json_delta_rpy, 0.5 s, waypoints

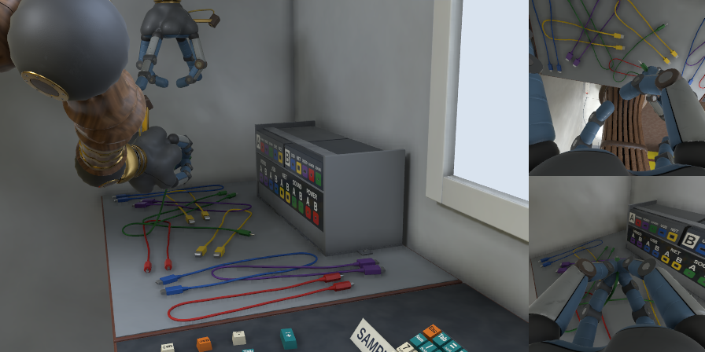R 616 112 975, 57 80 -17, 50 -51 -69, 1, tips 0 -10 179, 11 0 178, 0 11 179, -10 0 179. L 622 211 1120, 0 0 -100, 84 -55 0, 20, tips 0 20 163, 144 0 159, 0 -20 162, -144 0 160. Base. Camera 460 -1056 1209, 27 93 -23, 96 -29 -3

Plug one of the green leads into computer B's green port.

{"right": {"position": {"x": 24.9, "y": -109.9, "z": -7.0}, "rotation": {"roll": -1.1, "pitch": 1.3, "yaw": -30.7}, "grip": 0.00, "thumb": {"thumb_x": 0.0, "thumb_y": 9.6, "thumb_z": -5.7}, "index": {"index_x": -14.0, "index_y": -0.4, "index_z": -8.7}, "middle": {"middle_x": -0.2, "middle_y": -16.9, "middle_z": -10.3}, "ring": {"ring_x": 15.7, "ring_y": 0.0, "ring_z": -9.8}}, "left": {"position": {"x": 18.7, "y": -65.0, "z": 19.1}, "rotation": {"roll": -0.2, "pitch": 0.1, "yaw": -26.0}, "thumb": {"thumb_x": 0.0, "thumb_y": -0.3, "thumb_z": -0.1}, "index": {"index_x": 2.6, "index_y": 0.0, "index_z": -2.6}, "middle": {"middle_x": 0.0, "middle_y": -0.1, "middle_z": -0.1}, "ring": {"ring_x": -3.2, "ring_y": 0.0, "ring_z": -3.2}}, "base": {"forward": 0.3, "left": -0.6, "turn_left": 0.0}}
